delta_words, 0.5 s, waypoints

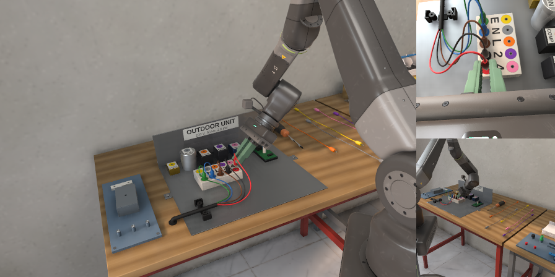R 43 487 799, -66 71 -26, -36 0 93, 11. Base. Camera 1333, -4 46 89, 100 10 0

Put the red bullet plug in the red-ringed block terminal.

R left 1 down 6 close 10 B500500500
